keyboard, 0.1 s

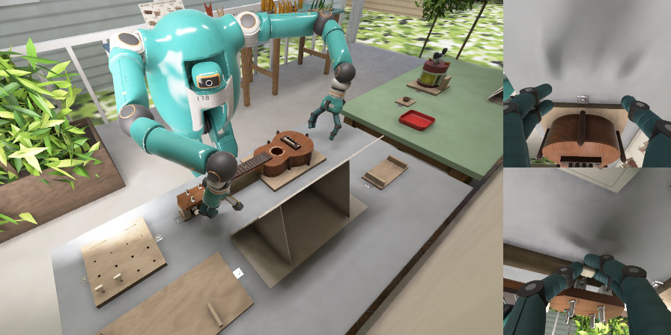R -135 598 463, -24 94 23, -52 7 -85, 7, tips 0 -14 145, 12 4 145, -12 15 146. L 276 589 851, -24 96 -16, 58 1 -81, 89, tips 0 54 145, 12 -53 147, -12 -53 147. Base. Camera 646, -2 68 73, 100 3 0

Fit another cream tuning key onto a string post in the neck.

R> a2 w3 x7 L> x1
